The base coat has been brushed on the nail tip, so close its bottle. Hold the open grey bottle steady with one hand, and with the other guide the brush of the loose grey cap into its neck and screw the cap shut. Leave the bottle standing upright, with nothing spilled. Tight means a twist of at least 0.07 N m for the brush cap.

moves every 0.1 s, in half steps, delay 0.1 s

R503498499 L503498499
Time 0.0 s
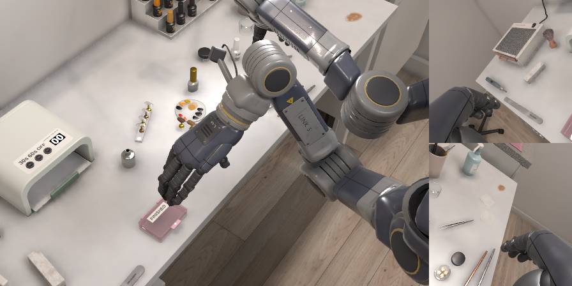C549 R539712502495600500568504573096t515488623i521606624m504606625r487607622l472604602e576675425 L501700404500600500586500551096t515512623i521394624m504394625r487393622l472396602e565713420

hold
Ri501500500r500489501l500498501
Ri502500500m501500500r500458494l502476507
Rm502500500r502437467l506446496
Rm502500500r503449447l507439468
Ri501500500r502476456l504462454
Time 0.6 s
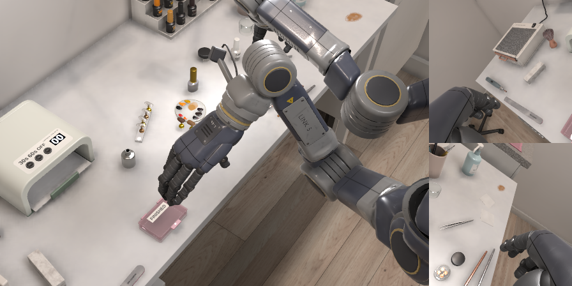C549 R539712502495600500568504573096t515488623i523605624m505606625r488563614l474578609e576675425 L501700404500600500586500551096t515512623i521394624m504394625r487393622l472396602e565713420

Rr501496479l502488463
Rl500500483
Rr500501495l501500494
hold
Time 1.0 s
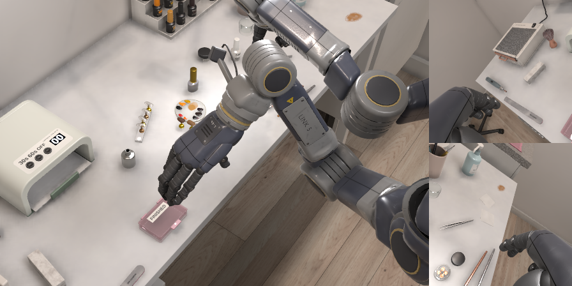C549 R539712502495600500568504573096t515488623i524605624m506606625r490539570l479539562e576675425 L501700404500600500586500551096t515512623i521394624m504394625r487393622l472396602e565713420

Li501500500r500511501l500502501
Rr500500499 Li502500500m501500500r500542494l502524507
Lm502500500r502564467l506554496
Lr503552448l507561468
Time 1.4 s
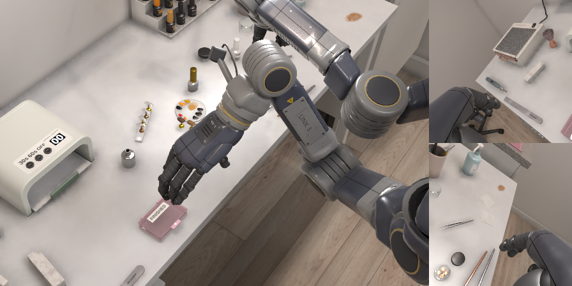C549 R539712502495600500568504573096t515488623i524605624m506606625r490540566l479539559e576675425 L501700404500600500586500551096t515512623i522395624m504394625r487409622l472402605e565713420

Li501500500r502524456l504538454
Ll502512463
Lr500500495l500500483
Rt500501500i500499500m500499500 Lt500499500i500501500m500501500r500499495l501500494
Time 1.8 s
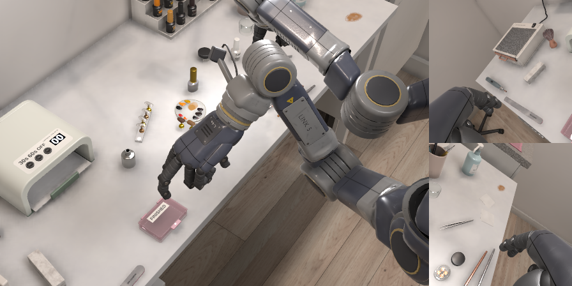C549 R539712502495600500568504573096t515488623i524605624m506606625r490540566l479539559e576675425 L501700404500600500586500551096t515512623i524395624m506394625r490461571l478461565e565713420

R495504497502496501500t500509501i500488501m500491500 L491506511507504504500t500491501i500512501m500509500e513498505
R484514491504490505500t500512501i500485501m500488500 L476520530516510509500t500489501i500515501m500512500e527500509
R473522487507484508500t500514501i500487500m500488500 L461532547523516513500t500485501i500513500m500512500e527510502
R464528482510480510500t500511500i500489500m500488500 L453540558529520514500t500487500i500511500m500512500
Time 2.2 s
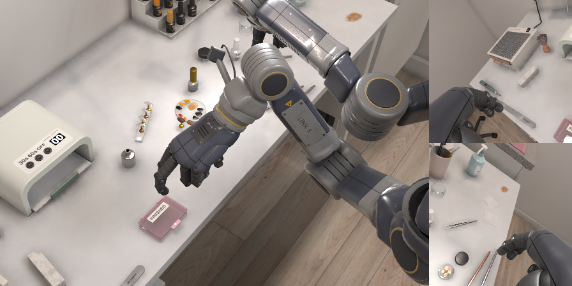C549 R537713502493600501565504576086t515495624i524595626m506599625r490540566l479539559e576676423 L498702408497600506588500548086t515505624i524405626m506402625r490460566l479461559e568713421

R458534480512476511500t500511500i500488500m500488500 L448544562533520515500t500487500i500512500m500512500
R456538479511476513500t500513500i500487500m500488500 L446548561535520516500t500487500i500511500m500512500
R458540480510476515500t500513500i500488500m500488500 L446550561536522514500t500494500i500505500m500510500e497540468
R460542481510476515500t500511500i500495500m500488500 L446554561535522511500t500496500i500503500m500505500e491542463
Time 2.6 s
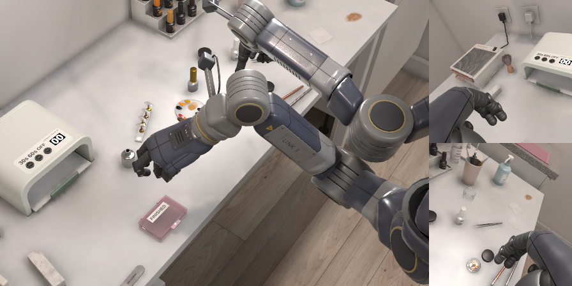C549 R528721498484598507551502586057t515510624i524580625m506584625r490540566l479539559e579683417 L486712422489595530594500534055t515489624i524420625m506416625r490460566l479461559e571719419

R460544481508476514500t500508500i500495500m500495500 L447558560536520509500t500501500i500501500m501500500e491540463
R462546482508476514500t500502500m500495500 L448560558536520509500t500491499i500506499m500504499r500500498l500499499e486542457
R465548484506478513500t500503500 L449564556535520507500t500498500i500501500m500502500r500500499l500499500e485536459
R469548486505480512500t500504499i500498499m500496499 L452568555536520505500t500491499i500504500m500506499r500500499l500500499
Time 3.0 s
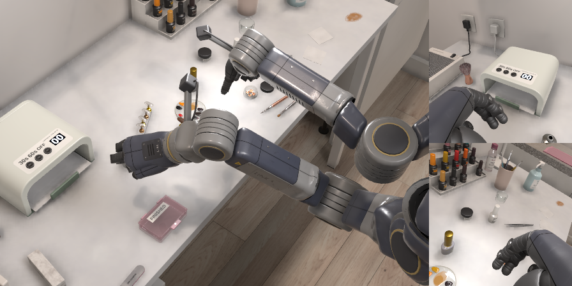C549 R518731494472596509534501594037t515521624i524572625m506574625r490540566l479539559e582690411 L474724437490583555598500518047t515485624i524423625m506421625r490460566l479461559e569728410

R474544489505484512500t501514497i499493499m500492498r500500497l500501498e511524493 L455570550534518506500t500503500i500497500m500499500r500500501l500500501
R482540492503486511500t500504500i500498500m500498500r500500499l500501500 L461570544530516504500i500498500
R488534493502488508500t501509498i500496499m500496499r500500498l500501498 L467562537524514502500
R491528495503492506500t499493502i501504501m500504501r500500502l500500501 L476552525518510501500
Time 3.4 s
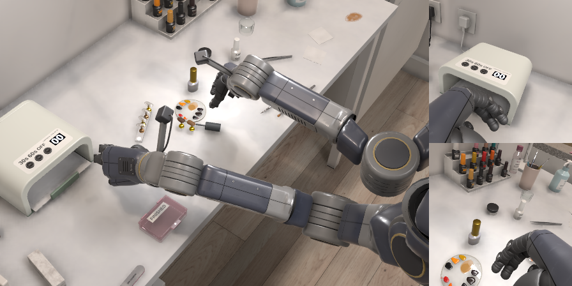C549 R511741491463593508521500598022t516530623i523567625m506567624r490540565l479539558e585696409 L464739449498566575600499503043t515482624i524424625m506424625r490460566l478461559e565731404

R495520497 L487534515512506500500
R498508499499498502500 L497514505506502501500
Rt500497500
hold
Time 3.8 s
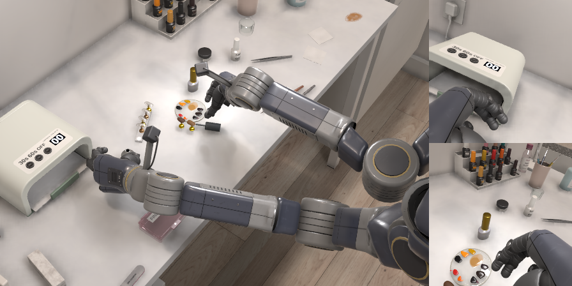C549 R509746490460591507517500599031t515524625i524570626m506570625r490540566l479539559e586699409 L460747453502559581600500498046t515484624i524423625m506423625r490460566l478461560e562732402

hold
hold
R504498500
R504496500 L504498500
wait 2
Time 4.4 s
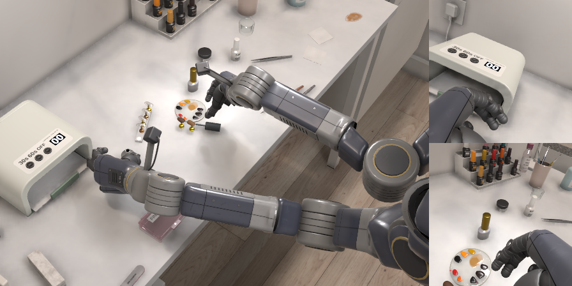C549 R509745491460591507517500599033t515523624i524571626m506571625r490540566l479539559e586699409 L460747453501559581600500498046t515484624i524423625m506423625r490460566l478461560e562732402

R504502500 L503500502
R508516498 L508514507
R510532494 L514528512
R510540494 L516532516
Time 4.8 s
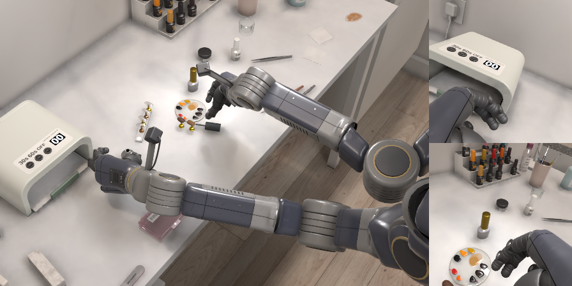C549 R510747490460591507517500599033t515523624i524571626m506571625r490540566l479539559e587700409 L461748453501559581600500498046t515484624i524423625m506423625r490460566l478461560e563733402

R508540493500502500500 L514530520
R507532495e505514503 L512526519
R506526497e502508504 L509520517
R504520498e501508505 L505514515
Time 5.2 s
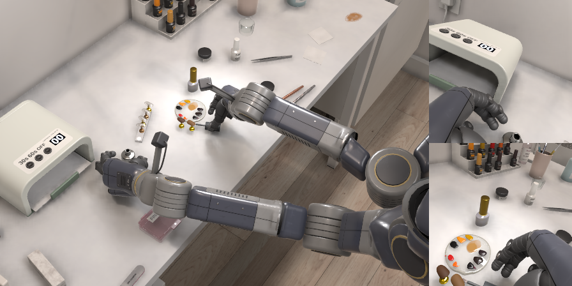C549 R511755489460591507517500598033t515523624i524571626m506571625r490540566l479539559e589705409 L464755457501559581600500498046t515484624i524423625m506423625r490460566l478461560e566734401

R501514498e499506506 L503506511
L501502505
hold
hold
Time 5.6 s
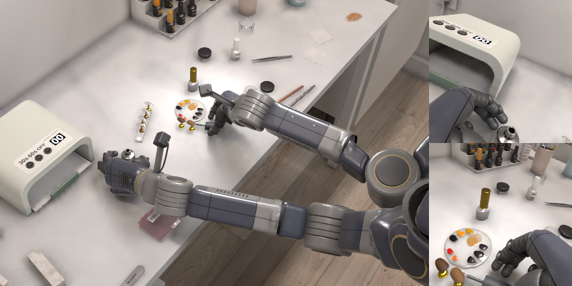C549 R511759489460591507517500598033t515523624i524571626m506570625r490540566l479539559e589706409 L464758460501559581600500498046t515484624i524423625m506423625r490460566l478461560e566734401

hold
Rt500505500i500494500m500496501 Lt500495500i500504500m500504500
Rm500496500
Rt500505500i500494500m500495500 Li500505500m500504500
Rt500504500i500494500m500495500 Lt500496500i500504500m500504500
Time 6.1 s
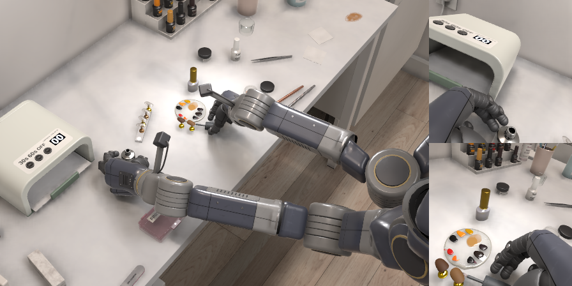C549 R511758489460591507517500598024t515527624i524566626m506567625r490540566l479539559e589706409 L464758460501559581600500498039t515480624i524426625m506426625r490460566l478461560e566734401

Rt500504500i500494500m500495500 Li500504500m500504500
Rt500504500i500494500m500495500 Lt500497500i500504500m500504500
Rt500504500i500493499m500495500 Lt500497500i500504500m500504500
Rt500501500i499497499m501500500 Lt500497500i500504500m500504500
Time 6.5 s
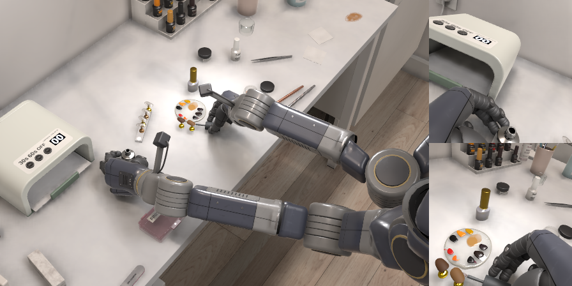C549 R511758489460591507517500598016t515530625i524560626m506562625r490540566l479539559e589706409 L464758460501559581600500498030t515477624i524431625m506431625r490460566l478461560e566734401

Rt501509497i499495498m500497498r500500499 Lt500497500i500504500m500504500
Rt502517494i498493497m500495497r500500497l500500497 L502498501t500501500i500499500m500499500
Rt502521492i498490496m499492496l501500497 Lt500493498i500502499m500502499r500500499l501500499
Rt502519493r500500497 Lt501485496i499506498m500505498r500500497l501500497
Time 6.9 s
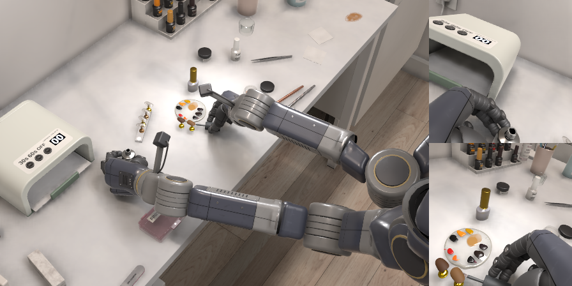C549 R511759489460591507517500598014t515532624i524559626m507562625r490540565l478539558e589706409 L464758460501559581600500498029t515476624i524433625m506432625r490460566l478461560e566734401

Ri498489496m499491497r500500497l501501498 Lt502480495i499510498m500509497
Rt502518494l501501498 Lt502482496r500500497
R509498501r500500497l500500498 L509496501500502500500m500510497r500500497l500500498
R520494502r500500497l500500498 L519492499500504500500t501483495i498510497l501500498
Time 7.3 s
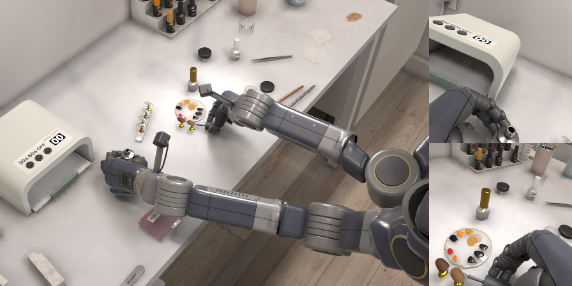C549 R511759489460591507517500598013t515532624i524559625m506561625r490540561l479540555e589706409 L464758460501559581600500498025t515473624i524434625m506433625r490460563l479461557e566734401

R522478501500496500500 L528490500500506500500r500500497l501499498
R518452497499486497500r500501497l500501498 L531492502500506500500r500500497l500499498
R512438495500472493500 L534494501500506500500
R506442494500458488500e487446486 L534494501500506500500t502482495r500499497l500500498
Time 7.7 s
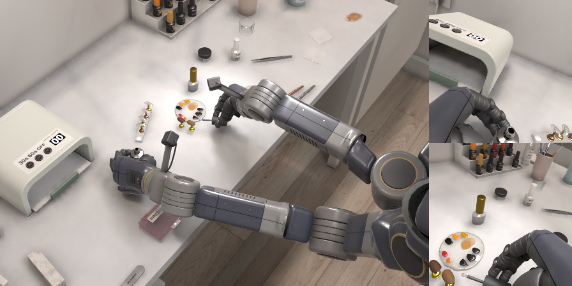C549 R515752488461592504510500600013t515532624i524559625m506561625r490541558l479541553e590704406 L470756460505559581600500494025t515474624i523435625m507434625r490460560l479460554e569736400

R502452492501448487500r500501499l500501499 L532496500500508500500
R501462491504444486500 L533496503500508500500l500499498
R500472493504444486500 L534498501500506500500
R498478492505444487500r499501499 L534496501500508500500r500499499
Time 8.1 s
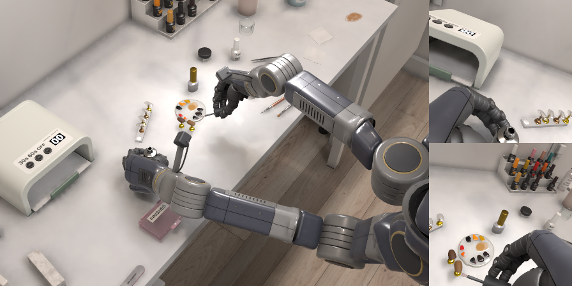C549 R516742486472596492471500596013t515532624i524559625m506561625r490542557l478542551e588693403 L477756460509559580599500489025t515474624i523435625m507434625r490459557l478459552e573738398

R498480492507444488500e484472516 L532498500500508500500e515506495
R497482489510444487500e485478519 L533498503500508500500
R497486489510444487500e485486522 L534498501500506500500r499499499
R495488488510444490500e487492523 L532498500500506500500
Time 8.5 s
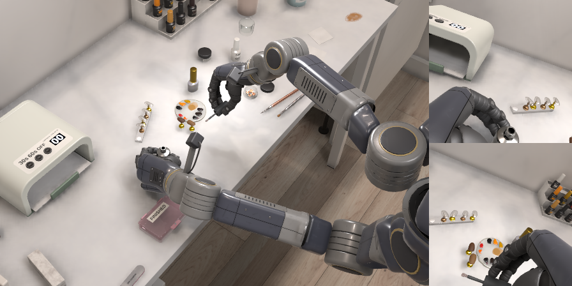C549 R515738484486598488434500575013t515532624i524559625m506561625r490542556l478542551e584687407 L484756461514559580599500483025t515474624i523435625m507434625r490458556l478459551e577740395

R495488488512446491500e487494523 L532498500500508500500
R495488488514446492500e489494519 L534498501500508500500
R498490487516446493500 L534498501500506500500
R499492486517446494500 L534498501502506501500
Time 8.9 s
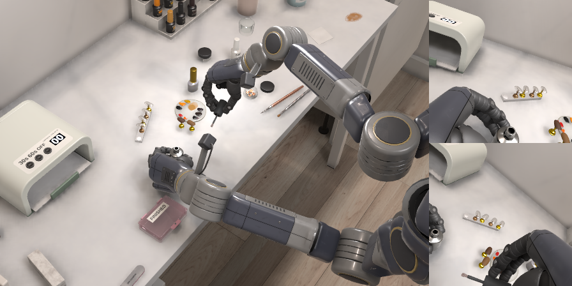C549 R514736482497600494409500542013t515532624i524559625m506561625r490542556l478542551e582685411 L491755461518559579598500478025t515474624i523435625m507434625r490458556l478458551e580743392

R501494487519446495500 L534498501502508501500
R501494487518446497500e496502511 L532500500500508500500
R500494484519448499500e497504510 L533500503500508500500
R500494484522448501500e500510504 L533500503500506500500
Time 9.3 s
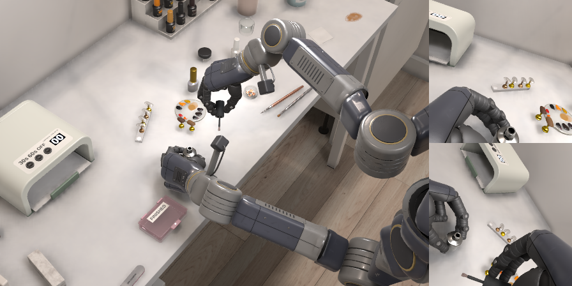C549 R514735479500600508400500502013t515532624i524559625m506561625r490542556l478542551e581686413 L498756461522559578596500473025t515474624i523435625m507434625r490458556l478458551e584745388

R502496485523448504500e501512503 L532500500500506500500
R505498484522448506500e500512504 L531500499500506500500
R506498485521448508500e501512503 L528500500500506500500
R506498485520448509500 L527500502500506500500
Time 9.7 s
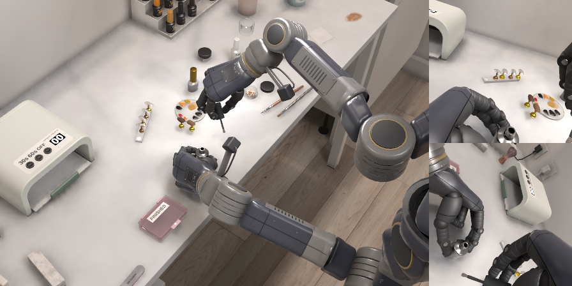C549 R513734476490597524407500462013t515532624i524559625m506561625r490542556l478542551e581689413 L505756461525559577595500469025t515474624i523435625m507434625r490458556l478458551e586746383

R505500487521448512500 L524502502500506500500
R505502487519450515500 L521502500
R507500488518450517500e500518512 L516500500500502500500
R507500488517448519500e499516513 L513502501500502500500i500508498r500499500
